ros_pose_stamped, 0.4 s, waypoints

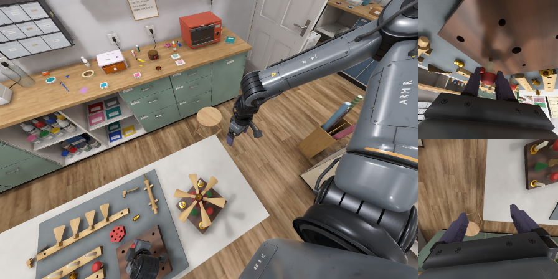R 370 -385 297, 0 0 -100, 0 100 0, 94. L 367 258 85, 53 30 -79, -49 87 -1, 34. Base. Camera 209 -47 861, 37 -35 -86, -69 -72 0
right_pose: {position: {x: 0.3704, y: -0.3850, z: 0.2974}, orientation: {x: 0.000, y: 1.000, z: 0.001, w: 0.001}}
right_gripper: {position: 0.0940}
left_pose: {position: {x: 0.3673, y: 0.2580, z: 0.0849}, orientation: {x: -0.242, y: 0.915, z: 0.079, w: 0.312}}
left_gripper: {position: 0.0343}
base: {forward: 0.0000, left: 0.0000, turn_left: 0.000}

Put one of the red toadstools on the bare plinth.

left_pose: {position: {x: 0.3673, y: 0.2580, z: 0.0749}, orientation: {x: -0.241, y: 0.916, z: 0.082, w: 0.308}}
left_gripper: {position: 0.0000}
base: {forward: -0.0001, left: -0.0001, turn_left: 0.000}
